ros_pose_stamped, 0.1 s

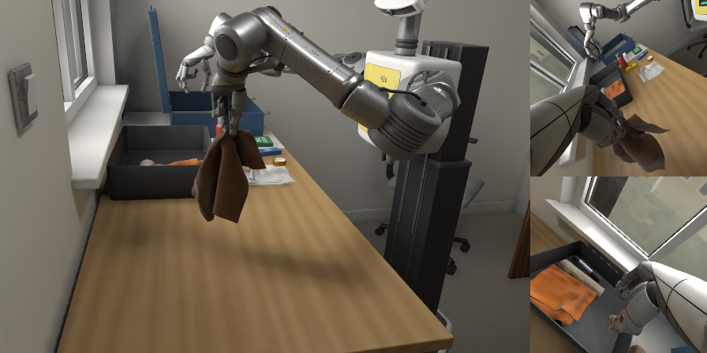R 661 -294 283, 0 0 -100, 99 10 0, 39, tips 14 23 134, 26 78 135, 7 78 135, -11 43 71. L 631 284 291, 0 0 -100, -8 100 0, 0, tips 18 -46 132, 25 -62 135, 7 -59 135, -11 -46 60. Base. Camera 792 1216 551, -24 -90 -36, -97 24 5
right_pose: {position: {x: 0.6607, y: -0.2939, z: 0.2828}, orientation: {x: 0.671, y: 0.742, z: -0.002, w: 0.001}}
right_gripper: {position: 0.0390}
right_thumb: {thumb_x: 0.0141, thumb_y: 0.0231, thumb_z: 0.1341}
right_index: {index_x: 0.0258, index_y: 0.0782, index_z: 0.1352}
right_middle: {middle_x: 0.0068, middle_y: 0.0783, middle_z: 0.1350}
right_ring: {ring_x: -0.0106, ring_y: 0.0431, ring_z: 0.0714}
left_pose: {position: {x: 0.6312, y: 0.2840, z: 0.2913}, orientation: {x: 0.040, y: -0.999, z: -0.002, w: 0.002}}
left_gripper: {position: 0.0000}
left_thumb: {thumb_x: 0.0179, thumb_y: -0.0457, thumb_z: 0.1324}
left_index: {index_x: 0.0251, index_y: -0.0621, index_z: 0.1353}
left_middle: {middle_x: 0.0071, middle_y: -0.0589, middle_z: 0.1349}
left_ring: {ring_x: -0.0107, ring_y: -0.0462, ring_z: 0.0601}
base: {forward: 0.0000, left: 0.0000, turn_left: 0.000}

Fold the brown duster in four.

right_pose: {position: {x: 0.6607, y: -0.2936, z: 0.2829}, orientation: {x: 0.671, y: 0.742, z: -0.002, w: 0.001}}
right_gripper: {position: 0.0392}
right_thumb: {thumb_x: 0.0143, thumb_y: 0.0231, thumb_z: 0.1341}
right_index: {index_x: 0.0258, index_y: 0.0778, index_z: 0.1352}
right_middle: {middle_x: 0.0067, middle_y: 0.0778, middle_z: 0.1350}
right_ring: {ring_x: -0.0106, ring_y: 0.0429, ring_z: 0.0707}
left_pose: {position: {x: 0.6314, y: 0.2654, z: 0.2915}, orientation: {x: 0.039, y: -0.999, z: -0.001, w: 0.002}}
left_thumb: {thumb_x: 0.0200, thumb_y: -0.0680, thumb_z: 0.1222}
left_index: {index_x: 0.0226, index_y: -0.0472, index_z: 0.1293}
left_middle: {middle_x: 0.0058, middle_y: -0.0467, middle_z: 0.1285}
left_ring: {ring_x: -0.0107, ring_y: -0.0463, ring_z: 0.0600}
base: {forward: 0.0000, left: 0.0151, turn_left: 0.000}
